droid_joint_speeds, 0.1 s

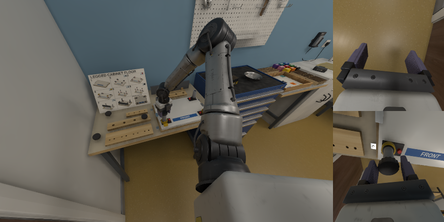R joints 7 126 -57 117 -66 36 41, 230 -606 968, 0 0 -100, -74 -67 0, 56. L joints 24 -11 138 48 6 9 140, 74 360 392, -31 44 -84, 93 31 -19, 94. Torso joints 337. Base. Head -85 44. Camera 167 -82 1491, 6 -72 -69, -100 -9 0

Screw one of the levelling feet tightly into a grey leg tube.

[0.00, 0.00, 0.00, 0.00, 0.00, 0.00, 0.00, 0.56, 0.00, 0.00, 0.00, 0.00, 0.00, 0.00, 0.00, 0.00, 0.000, 0.000, 0.000, 0.00, 0.00, 0.00]
